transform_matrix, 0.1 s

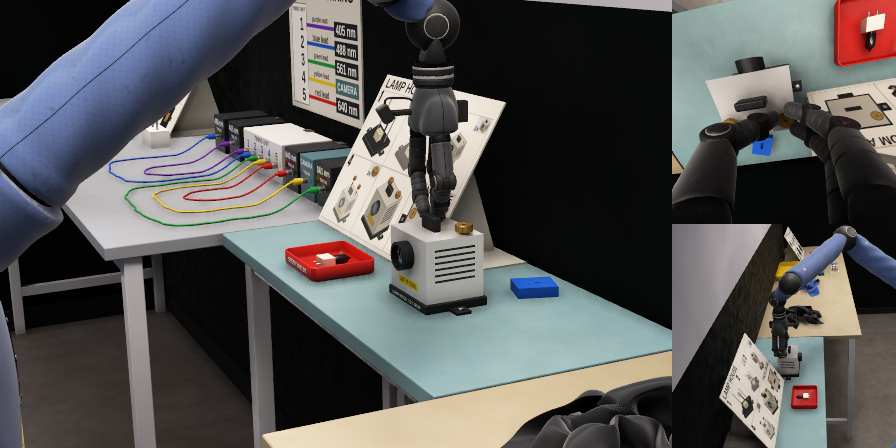R 791 90 132, 0 -1 -100, 14 99 -1, 8, tips 0 -17 175, 15 8 175, -15 19 178. Base. Camera 170 -1402 525, 29 92 -25, 95 -31 -3
matrix: -0.990 0.144 0.004 0.791 0.144 0.990 -0.006 0.090 -0.005 -0.005 -1.000 0.132; gripper: 0.008; thumb: 0.000 -0.017 0.175; index: 0.015 0.008 0.175; middle: -0.015 0.019 0.178
base: 0.000 0.000 0.000

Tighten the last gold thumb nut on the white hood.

matrix: -0.989 0.149 0.007 0.793 0.149 0.989 -0.004 0.090 -0.008 -0.003 -1.000 0.129; gripper: 0.000; thumb: 0.000 -0.013 0.174; index: 0.015 0.009 0.175; middle: -0.015 0.013 0.177
